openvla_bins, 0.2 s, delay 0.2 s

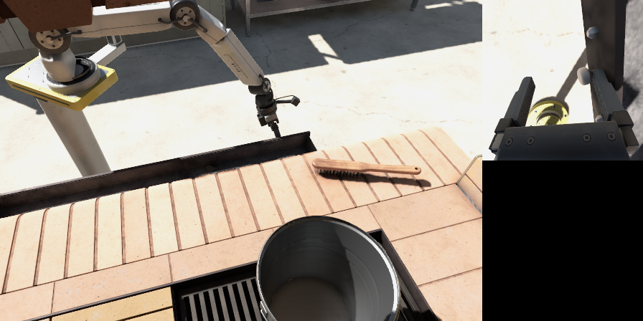R 123 -99 1214, 34 75 57, 16 55 -82, 68. Camera 879, -2 -66 -75

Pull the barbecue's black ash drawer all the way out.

121 110 144 128 128 128 255
